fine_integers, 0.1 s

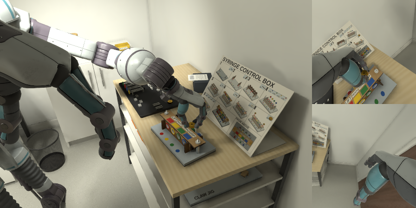R 591 -364 533, 0 0 -100, 100 0 0, 119, tips 21 -14 152, 30 130 154, 6 130 155. L 759 165 150, -1 2 -100, -95 -30 1, 16, tips 21 -39 153, 34 -76 155, 9 -76 154. Base. Camera 770 -581 729, -16 82 -54, 99 15 -7
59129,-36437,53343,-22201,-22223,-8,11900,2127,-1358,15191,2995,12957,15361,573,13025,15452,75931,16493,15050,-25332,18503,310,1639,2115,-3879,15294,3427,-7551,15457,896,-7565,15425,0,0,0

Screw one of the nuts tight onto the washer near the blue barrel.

59082,-36395,53401,-22196,-22222,-29,11900,2124,-1353,15192,2996,12954,15362,572,13022,15453,77068,15363,13849,-24867,19182,126,157,2083,-5397,14814,3195,-6782,15222,903,-6848,15123,-4,3,0
